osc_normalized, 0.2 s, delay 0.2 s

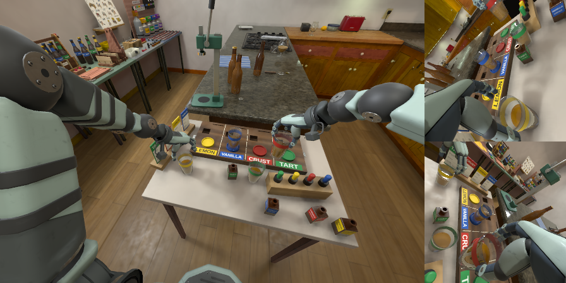R 551 -133 209, -1 0 -100, 72 69 -1, 53, tips 12 7 105, 20 72 106, 5 73 105, -9 36 47. L 489 210 117, 0 0 -100, -76 65 0, 73, tips 13 3 104, 20 -82 105, 6 -82 105, -8 -34 55. Base. Camera 134 18 579, 68 16 -71, 22 -98 0

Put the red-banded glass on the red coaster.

[0.201, 0.088, -0.144, 0.001, -0.001, -0.043, 0.06, 0.000, 0.000, 0.000, 0.000, 0.000, 0.000, 0.000, 0.000, 0.000, 0.000, 0.000, 0.000, -0.001, 0.002, 0.000, 0.000, 0.000, 0.000, -0.80, 0.000, 0.000, 0.000, 0.000, 0.000, 0.000, 0.000, 0.000, 0.000, 0.000, 0.000, 0.000, 0.000, 0.000, 0.000]
